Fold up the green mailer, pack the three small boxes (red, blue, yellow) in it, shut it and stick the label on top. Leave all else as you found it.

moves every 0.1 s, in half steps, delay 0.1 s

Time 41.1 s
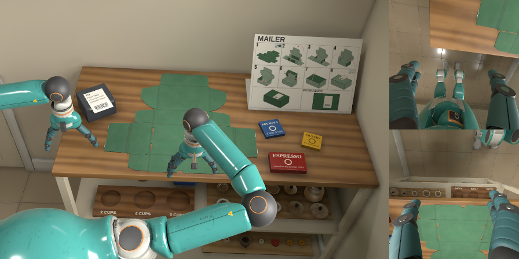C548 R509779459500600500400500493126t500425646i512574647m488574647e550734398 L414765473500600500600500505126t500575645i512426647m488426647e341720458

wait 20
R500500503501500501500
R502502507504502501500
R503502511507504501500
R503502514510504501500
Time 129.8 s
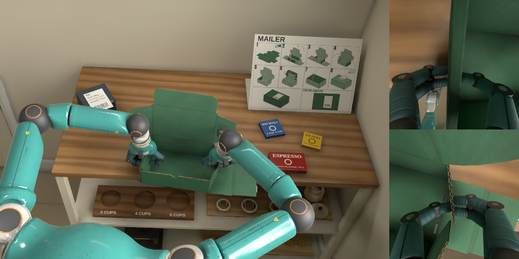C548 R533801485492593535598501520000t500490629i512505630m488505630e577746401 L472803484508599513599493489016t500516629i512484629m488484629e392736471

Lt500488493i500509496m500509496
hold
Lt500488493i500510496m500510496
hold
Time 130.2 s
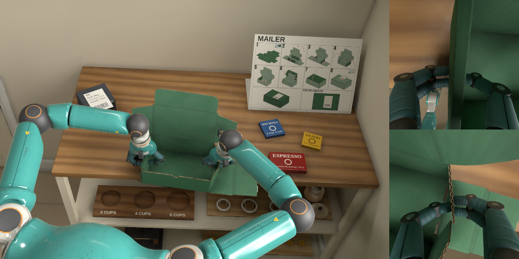C548 R533801485492593535598501520000t500490629i512505630m488505630e577746401 L472803484508599513599494489010t500513627i512486628m488486628e392736471

Lt500488494i500511496m500511496
Li500511496m500510496
Lt500489494m500511495
Rt500514492 Lt500488493i500513494m500512494
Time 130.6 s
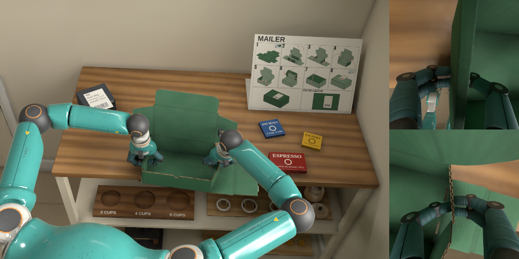C548 R533801485492593535598501519000t500490629i512505630m488505630e577746401 L472803484508599513599494488005t500510627i512488629m488488629e392736471

Rt500507496i500493496m500494496 Lt500490494i500511495m500511495
Rt500499500i500499500m500499500 Lt500492496i500510496m500509496
Rt500498500i500501500m500502500 Lt500493496i500509496m500508496
Rt500497500i500503500m500503500 Lt500494496i500508496m500507496
Rt500496500i500504500m500504500 Lt500494496i500507496
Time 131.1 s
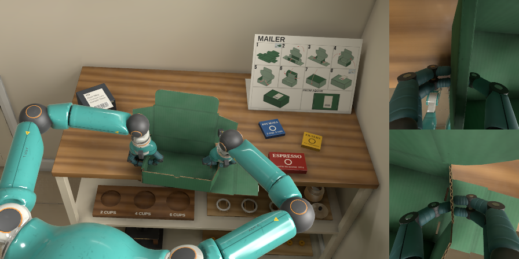C548 R533802485492593535598501519001t500488629i512506630m488507630e577746401 L472803484508599513599494488005t500510628i512488630m488488630e392736471

Rt500493501i500509500m500509500 Lt500497499i500504498m500504498
Rt500495500i500509500
Rt500499500i500506500m500506500 Lt500497499
Rt500501500i500502500
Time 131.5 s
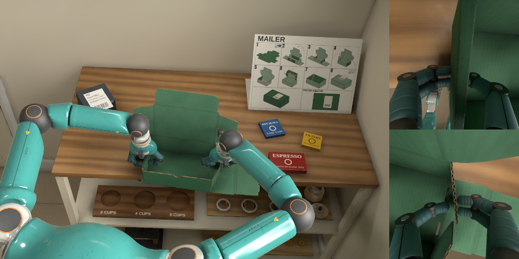C548 R533802485492593535598501519015t500483629i512515630m488514630e577747401 L472803484508599513599493488006t500511629i512488630m488488630e392736471

Lt500496498i500505498
R500472500 L499502501
R500430500m500499500 L497504503
R494404500 L494508503
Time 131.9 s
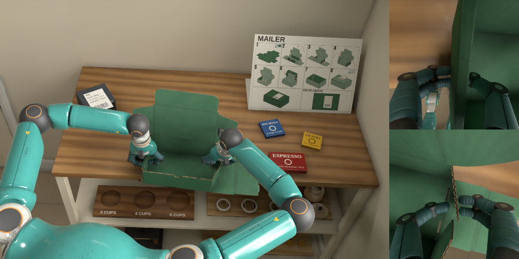C548 R533795485492593535598501519014t500484630i512515630m488515630e577744401 L472803484508599513599493488006t500511629i512489630m488488630e392736471

R483404498500500503500t500501500 L494508503
R455430495502502507500t500502500i500499500 L496510504500502500500
R423468490505504513500t500504498i500497499m500498499 L496508504
R404494488505506515500t500501500i500499500m500499500e485498524 L497506514500498500500
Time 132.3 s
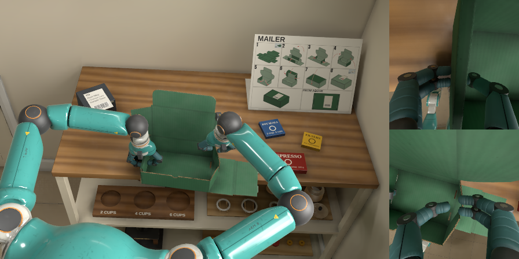C548 R524780484488592537598505518012t500486629i512514630m488514630e575740404 L471805485508599513599493488006t500511629i512489630m488488630e391737471

R399502489506508517500t500502499i500498499m500497499e481496529 L498502528500492500500t500495498i500506497m500505498
R398504488506508517500t500502501i500497501m500497501 L498502537500488500500t500494497m500506497
R398506488506506517500t500501500i500499500m500499500 L499502541500488500500
R401508488505506515500t500503498i500497499m500498499 L499502530500492500500
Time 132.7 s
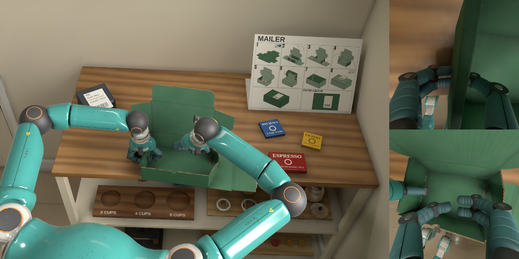C548 R502781482480588542598516513007t500488629i512512630m488511630e571741411 L471805492507599513600493495005t500511629i512489630m488488630e392738472

R405508489505506515500t500504500i500495500m500495500
R411510492505504513500m500496501 L500502503501498499500
R424516496m500496501
R435520499500500503500t500503501i500495500m500496500
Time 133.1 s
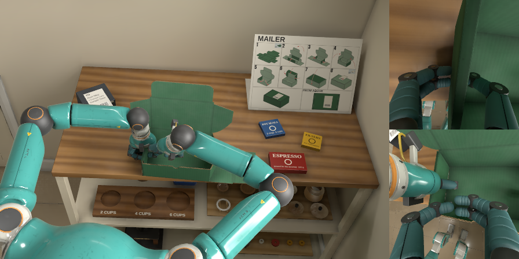C548 R482783480474585546597524510000t500491629i512508630m488508631e563743421 L471805493507599514600493497005t500511629i512489630m488488630e392738472

R441524501t500499500i500499500m500499500e463506536
R458518501t500502499i500498499m500497499
Rt500505496i500496497m500495497
Rt500508496i500494497m500494497
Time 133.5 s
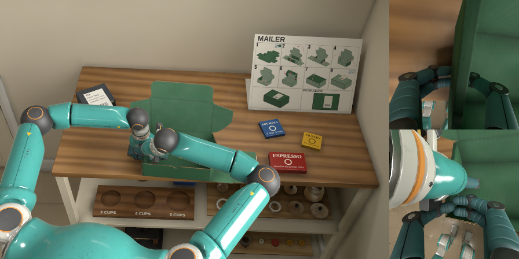C548 R473787480474585545596525510000t500492629i512505630m488505630e558744426 L471805493507599514600493497005t500511629i512489630m488488630e392738472

Rm500495497
R500502500t500503499i500497499m500497499
R496508504500504500500t500499501i500500501m500500501
R490518507500510500500
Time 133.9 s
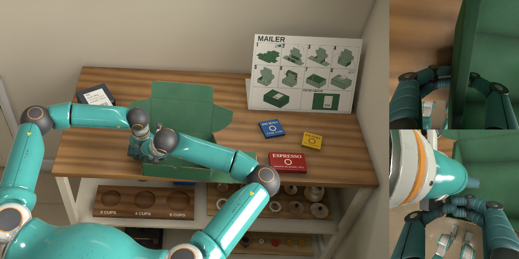C548 R473787481474585546596525509000t500495628i512503629m488503630e557745427 L471805493507599514600493497005t500511629i512489630m488488630e392738472

R490524507500512500500
R494526503
R500526500
R501534499t500506498i500495497m500494497
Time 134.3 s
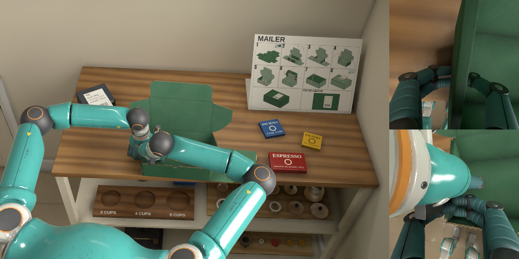C548 R472790482476584548597526504000t500495627i512504630m488504630e555746428 L470805493507599514600493497005t500511629i512489630m488488630e392738472

R501536499t500511494i500490494m500490494
Rt500514492i500488492m500488492
Ri500490494
Rt500511494m500491494
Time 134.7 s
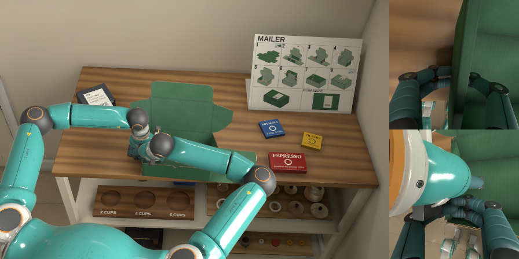C548 R472791482475584548596526504000t500497624i512500627m488501628e556747428 L470805493507599514600493497005t500511629i512490629m488489629e392739472

Rt500511495m500491495
hold
R504514498 Lt500489493i500509495m500509496
R504490498 Lt500485490i500512493m500512494
R525468499
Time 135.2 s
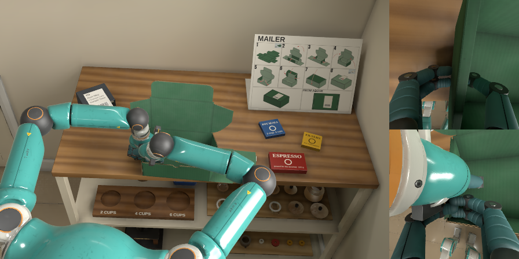C548 R472790482476585547597525504000t500498625i512501628m488501628e555746428 L470805493507599514600493496005t500511629i512490629m488489629e392739472

R561454500t500507496i500493496m500493496 Lt500485489m500513493
R590462495499508501500t500505497i500495497m500495497 L500500486500498500500i500513493
R600474491496522504500t500501500i500498499m500498499e559480435 L501500465500494500500
R597480485493536507500t500490503i500510501m500510501e554480435 L500500450500492500500m500512494
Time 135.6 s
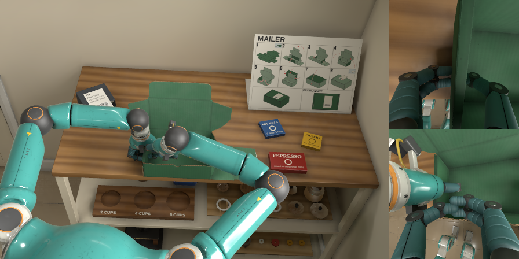C548 R489783480479585548596526496000t500498626i512502629m488502629e566742417 L471805490507599514600493498004t500511629i512490629m488489629e392738471

R589484483490546510500t500489503i500510501m500510501e540480444 L500500448499492499500
R587490481487550510500t500489503i500511501m500511501 L498500462499494499500
R586488483487550510500t500492502i500508501m500508501 L500500483
R586490483489552512500t500493501i500507501m500507501
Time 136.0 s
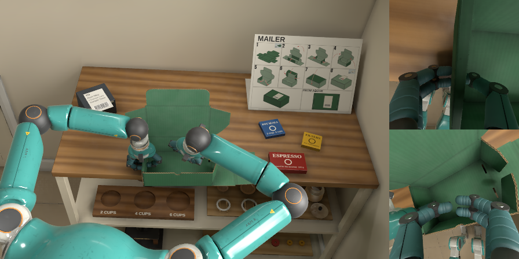C548 R508780476489588547586532461009t500486630i512512630m488513630e574739405 L470805482506599514600493503004t500511629i512490629m488490629e392737471

R587492481489552512500t500494500i500506500m500506500
R587492481487552510500t500493500i500507500m500507500
R586490483487552510500t500490501i500509500m500509500
R562492487492538506500t500492501i500508500
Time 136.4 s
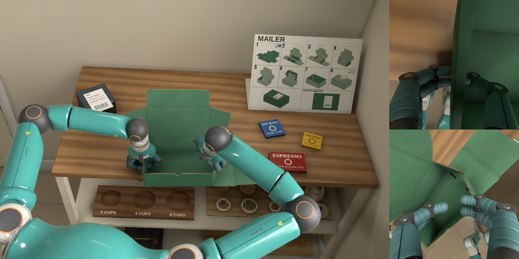C548 R527778472499591542561534429025t500478630i512520631m488520631e579737395 L470805482506599514600493503004t500511629i512490629m488490629e392737471

R528496494497518503500
Rt500498499
hold
hold
hold
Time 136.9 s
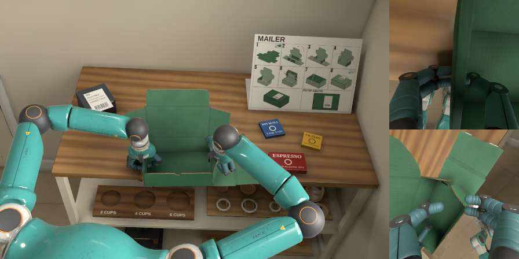C548 R531777471501591541555534424035t500473629i512526631m488525631e580737393 L470805482506599514600493503004t500511629i512490629m488490629e392737471

hold
L499500499
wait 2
Li500512493
Lt500492495i500506497m500506497
Lt500501500i500501500m500501500
Lt500502500i500499500m500498500
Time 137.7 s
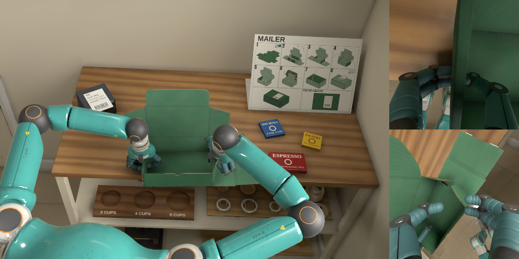C548 R531777471501591541555534424035t500473629i512526631m488525631e580737393 L470805482506599514600493503005t500511629i512490629m488490630e392737471

Lt500503500i500497500m500497500
Lt500503499i500495500m500496500
Lt500506499i500493500m500494500
Li500495501m500495501
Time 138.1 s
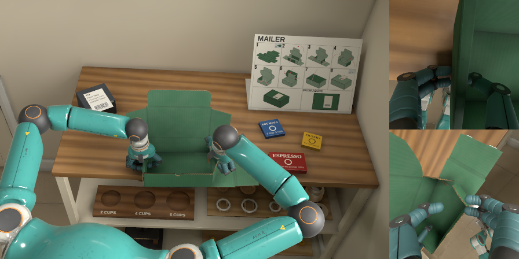C548 R531777471501591541555534424035t500473629i512526631m488525631e580737393 L470805482507599514600493503012t500515629i512487630m488486630e391737471

hold
hold
hold
L500472500t500500501i500499500
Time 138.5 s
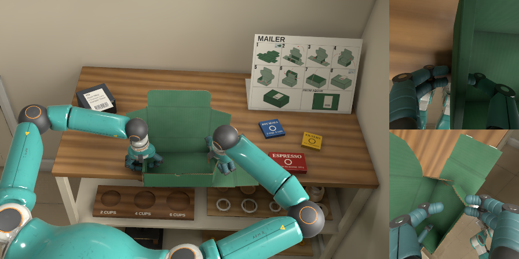C548 R531777471501591541555534424035t500473629i512526631m488525631e580737393 L470805482507599514600493503020t500520629i512483630m488482630e391737471

L500430500m500499500
L503404500t500501500i500498500m500498500e498450487
L503404500t500501500i500499500m500499500e505448486
L503428500500500503500t500505500i500495500m500495500
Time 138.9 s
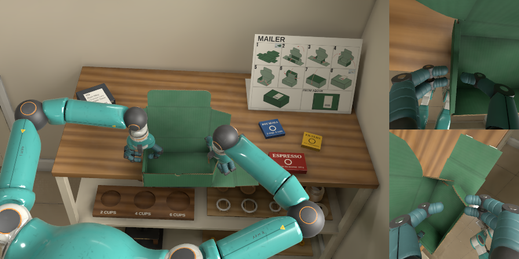C548 R531777471501591541555534424035t500473629i512526631m488525631e580737393 L470788482507599514600493503022t500520629i512481630m488481631e391728469

L503460500t500502500i500498500m500499500
L506482500500500503500t500507500i500492500m500492500
L507490501500500503500t500503500i500497500m500497500
L506494500t500508501i500492500m500492500
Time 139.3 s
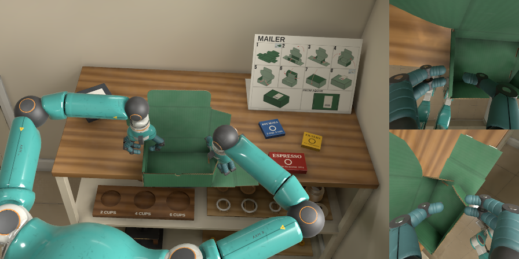C548 R531777471501591541555534424035t500473629i512526631m488525631e580737393 L471782482505599514600495503033t500525629i512476631m488476631e393725468

L506496500500500503500t500503501i500497500m500497500
R500500500 L506498500t500507500i500493500m500493500
L506500500500502503500t500504502i500498501m500498501
L506502500t500505501i500493503m500493503
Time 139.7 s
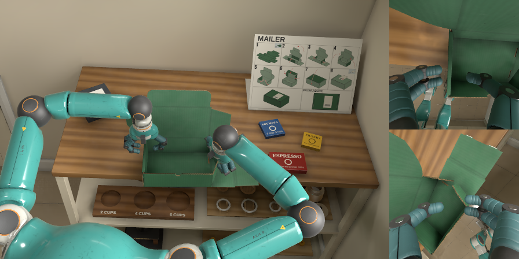C548 R531777471501591541555534424035t500473629i512526631m488525631e580737393 L472781482503599514600497502044t500531630i512470631m488470631e395725468

L506502500500500503500t500505506i500495505m500494505
R524504507500506503500t500499500i500501500m500502500 L506504500500500503500t500506506i500490510m500490510
R560508519500516508500t500501500i500499500m500501500 L506506500t500508510i500495507m500495507
R574528518502526513500t500497500i500503500m500504500 L506510500500500503500t500507508i500493509m500493509
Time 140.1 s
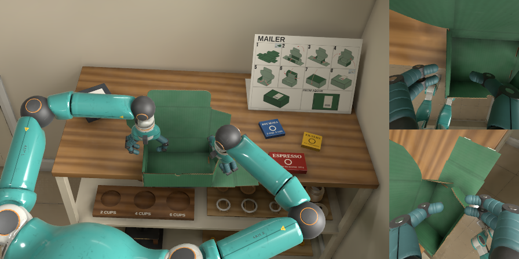C548 R537778473500591541550535421036t500473629i512526631m488526631e581737390 L474782482502599514600498502061t500539637i512461640m488461640e397725468

R564554506503532517500t500499500i500501500m500500499 L506516500t500506508i500497505m500497505
R534572488503532517500t500495500i500505500m500504500 L503538500t500505505i500494506m500494506
R498580473503530514500t500499500i500501500m500500499 L503568500499502501500t500505503i500495503m500495503
R480582469502522510500t500497500i500503500m500504500e505508483 L501586501
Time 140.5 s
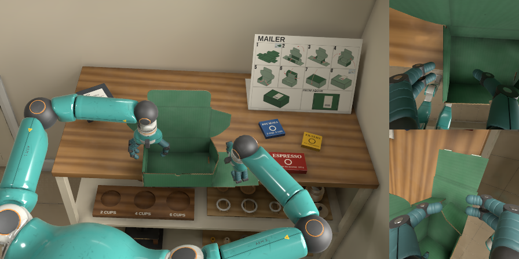C548 R544792471500590543526542413042t500470629i512529631m488528631e583740382 L475791482500599514600500501075t500546646i512455646m488455646e399729469

R483576478502514507500t500498500i500502500 L500588500500500500500t500502500
R490568487502508504500 L499576499
R496566493 L500560500
R499546510 L500536500
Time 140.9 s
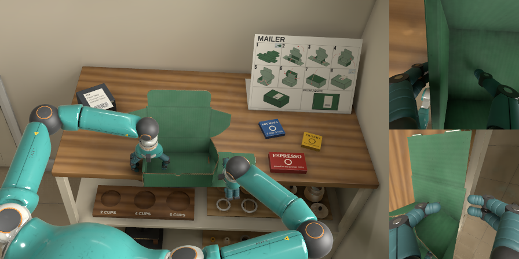C548 R541807467500590544518543412045t500468629i512531631m488531630e584743382 L475804482501599514600499501078t500547645i512453647m488452646e400736471

R499522533 L497536500
R497504544499496499500
R491498538498490496500 Lm500502502
R484496523498480490500
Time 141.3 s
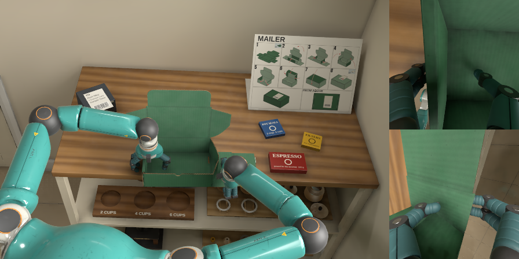C548 R540810474499590543522542412046t500468629i512531631m488531630e583747389 L475805482501599514600498501078t500547645i512453647m488451645e400737471

R473494510497472486500 Lt500502501
R472488503494468486500 Lm500503503
R472482501490468487500 Lt500503501
R483472503488476489500t500498501e488484524 Lm500504503e502514504
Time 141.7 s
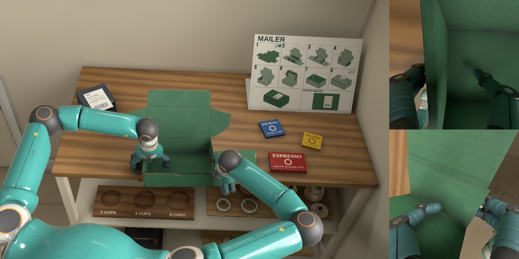C548 R535807475499592539545535418046t500469629i512532631m488533631e581747394 L475805482501599514600499501078t500547645i512453647m488451646e400737471

R494464503490486493500i500499499
R509458503493492496500m500496498 Lt500504501
R520460502494494497500 Lm500504502
R530456504494492497500m500497499 Lm500504502
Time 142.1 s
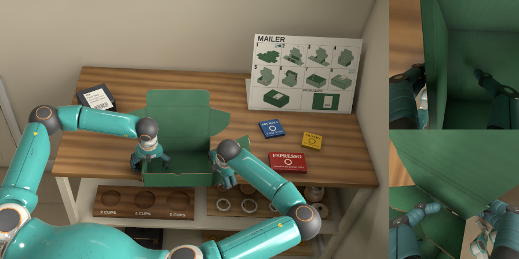C548 R536800474500594534553529420048t500468630i512531630m488534632e580743395 L475804482501599514600499501078t500548646i512453647m488452646e400737471

R538444503494490497500t500502500i500498500m500496500
R537444502494484494500t500505499i500495499m500494499 Lm500504502
R528456502494476492500t500508498i500494498m500493498
R517468502496470490500m500494498 Lm500504502
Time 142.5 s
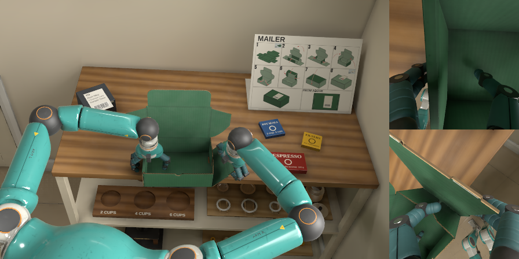C548 R543789474499595531563524426040t500471629i512527629m488530632e580740393 L475804482501599514600499501078t500548646i512453647m488452646e400737471

R506474503497466489500t500497500i500503501m500500498 Lt500504500
R500482500495464487500i500505502m500502499
R499486501494464489500
R496484502496464490500 Lm500504502
